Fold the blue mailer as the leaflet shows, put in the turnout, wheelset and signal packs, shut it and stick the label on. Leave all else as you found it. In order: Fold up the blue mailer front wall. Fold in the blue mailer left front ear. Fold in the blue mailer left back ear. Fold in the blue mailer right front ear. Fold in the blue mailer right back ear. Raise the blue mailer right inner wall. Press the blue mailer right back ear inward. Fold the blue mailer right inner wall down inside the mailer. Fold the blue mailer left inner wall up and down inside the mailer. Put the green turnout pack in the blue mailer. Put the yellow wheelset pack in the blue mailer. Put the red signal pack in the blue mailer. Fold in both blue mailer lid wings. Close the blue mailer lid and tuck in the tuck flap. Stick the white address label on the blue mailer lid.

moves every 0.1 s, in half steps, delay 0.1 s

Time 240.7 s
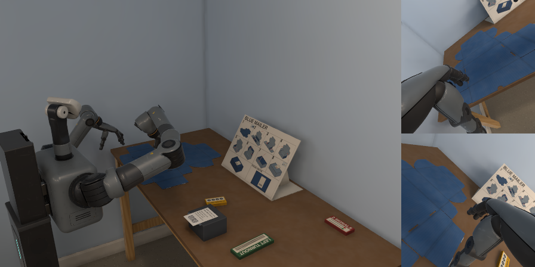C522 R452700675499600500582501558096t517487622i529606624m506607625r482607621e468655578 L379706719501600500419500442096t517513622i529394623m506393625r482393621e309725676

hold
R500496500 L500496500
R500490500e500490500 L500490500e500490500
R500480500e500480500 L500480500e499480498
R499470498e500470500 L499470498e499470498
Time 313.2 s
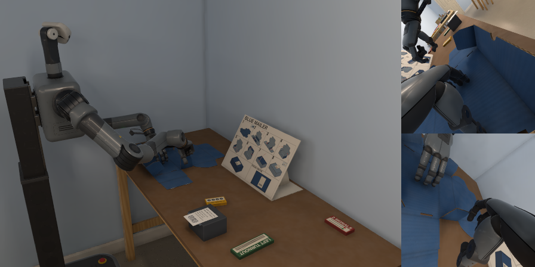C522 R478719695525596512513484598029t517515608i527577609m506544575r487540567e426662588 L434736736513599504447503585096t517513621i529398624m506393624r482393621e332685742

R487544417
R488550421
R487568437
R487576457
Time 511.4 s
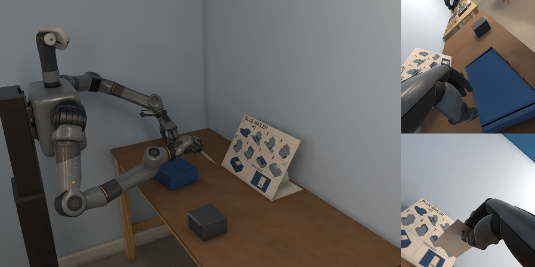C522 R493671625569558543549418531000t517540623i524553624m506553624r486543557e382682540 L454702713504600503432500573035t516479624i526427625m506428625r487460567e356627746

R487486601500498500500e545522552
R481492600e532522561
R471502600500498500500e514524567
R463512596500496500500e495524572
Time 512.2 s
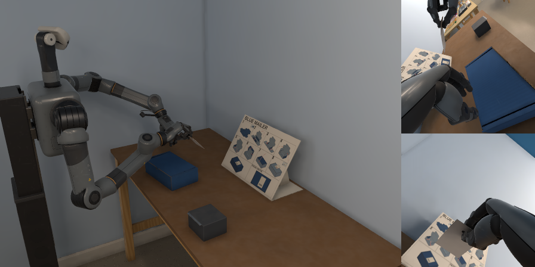C522 R480674667568558545548418533000t517540623i524553624m506553623r486543557e388691566 L454702713504600503432500573035t516479624i526427625m506428625r487460567e356627746

R439554562501496502500e514500502
R435558557e507500502
R433560551502496499500
R431564545
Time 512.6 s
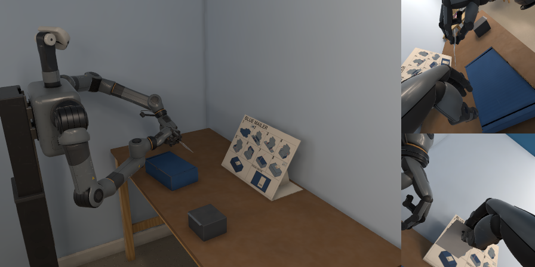C522 R466685680567558546547418533000t517540623i524553624m506553623r486543557e389691568 L454702713504600503432500573035t516479624i526427625m506428625r487460567e356628746

R444552533e505500504
R474524515e510498500
Re506500498
hold
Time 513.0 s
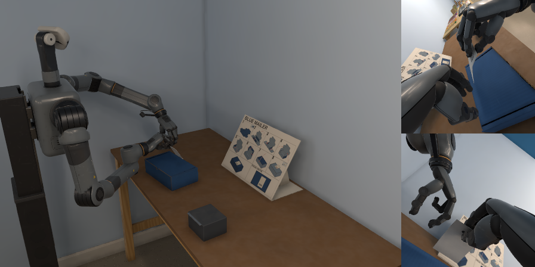C522 R457694686567557547546418533000t517540623i524553624m506553623r486543557e390691569 L453702713504600503432500573035t516479624i526427625m506428625r487460567e356627746

hold
hold
R500542500 L507506482500498500500
R498580497 L518514464500494500500
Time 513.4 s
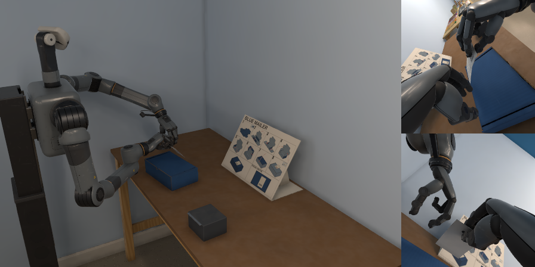C522 R457694686567557547547418533000t517540623i524553624m506553623r486543557e390691569 L454703713504600503432500573035t516479624i526427625m506428625r487460567e356628746

R490580487 L523516455500494500500
R483556481 L523516455501494502500
R478538484 L523518455
R481528489 L524520456500498500500
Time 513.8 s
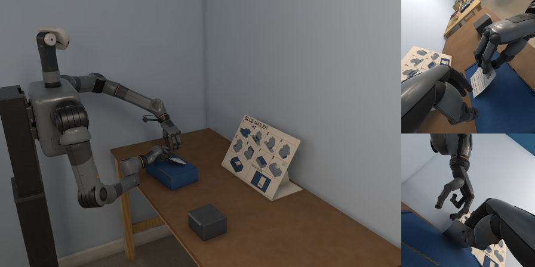C522 R454710683567557547547418533000t517540623i524553624m506553623r486543557e393690566 L458706703503600504429499570035t516479624i526427625m506428625r487460567e361628744

R490524493 L526522455
R496524495 L524526456
R499514498 L522536460
Rt501508498m500497499 L518546468
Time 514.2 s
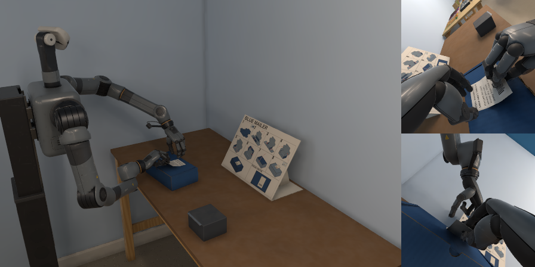C522 R452715682567557547547418533000t517540623i524553624m506553623r486543557e393690565 L464712694503600504428500570035t516479624i526427625m506428625r487460567e369631739

L509546483
L501534494
L497520502
Lt501500500
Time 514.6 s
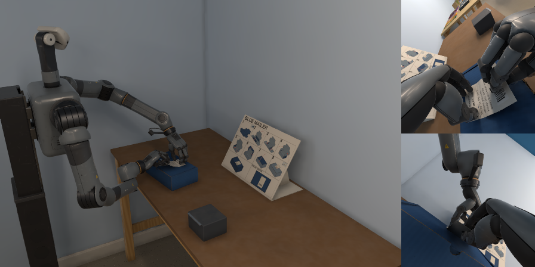C522 R452715682567557547547418533000t517540623i524553624m506553623r486543557e393690565 L466718690504600504428500570035t516479624i526429625m506428625r487460567e373636735

Lt501500500
Li500498500
R501500502497500502500t501506498i500495498m500498499 Lt502499500
R504498505490500513500t500502500i500498500m500499500 L498520504
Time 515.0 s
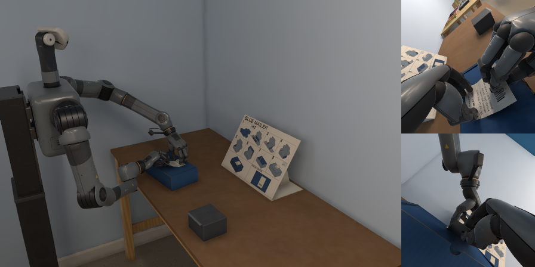C522 R452715682567557547547418533000t517540623i524553624m506553623r486543557e393690565 L466718690503600504428500570035t516480623i526429624m506428625r487460567e374636735

R506496505484500522500t500499500i500501500m500501500 Li500498501
R509494506481500527500t500499500i500501500m500502500e455506520 L497522502i500497501
R510494507479500529500t500498500i500502500m500503500e471504525
R512494509479500529500t500497500i500503500m500503500e494504525
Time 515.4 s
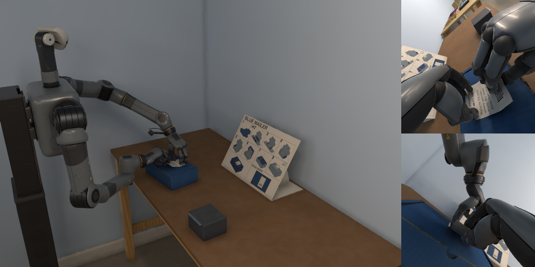C522 R452714683556573540559431542000t516539624i524554625m506554623r486543557e386691567 L466718690504600504428500570035t516480623i526429624m506428625r487460567e374636735

R513498507479502529500t501494500i501507500m500506500r500499501e517502522
R512500506479502529500t501489500i501510500m500509501r500499505e537498519 Lt502498500i500496501
R509502506479500529500t501489499r500497507e548496516
R505504504486498518500t500491499r500498507e533496510
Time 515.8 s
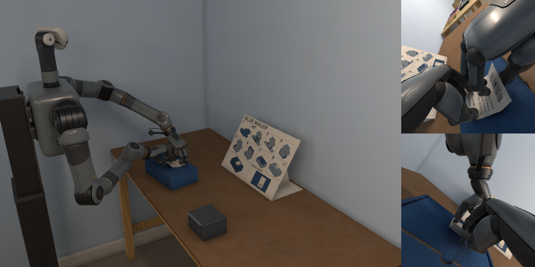C522 R454714683540587528571452551014t517531624i525562625m506562624r487542560e389691572 L466718690504600504428500570035t516480623i526429624m506428625r487460567e374636735

Rt500494499r500499505 Lt503498501
Rr500500503
L497524502i500495501
R503500500t500501501r500500501 L497524502
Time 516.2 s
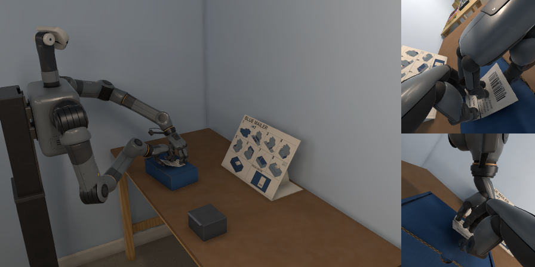C522 R453714684535591524573458553024t517525622i525565625m506565625r487540566e393691574 L466718691504600504428500570035t517479624i526428625m506428625r487460567e374636735

R503502500498502504500t500504501
R502504499494502509500e517498502
R498502497491500514500e527496499 Lt503498500
R498504494489500516500e527494502
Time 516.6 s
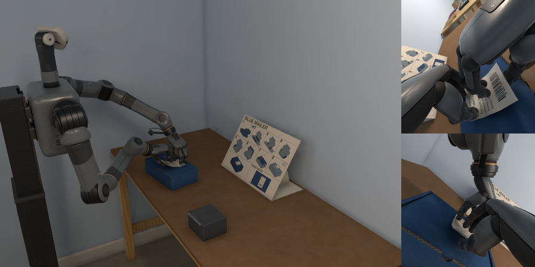C522 R453714683531592522575462554021t517527623i525565625m506565625r487540566e394691574 L466718691504600504429500570035t517479624i526428625m506428625r487460567e374636735

R496504495491500514500
R498504497490500513500
R498502497488500514500 Li500495500
R498502497491500512500 Lt503499499
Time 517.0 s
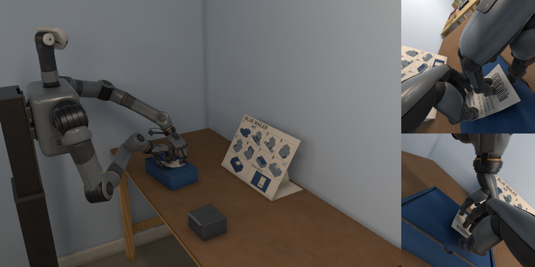C522 R451714682522597515578474556020t517528623i525565625m506565625r487540567e398690575 L466718691504600504429500570035t517479624i526428625m506428625r487460567e374636735

R502502499495500506500
R503502500
hold
Lt501497500i500498501m500502500
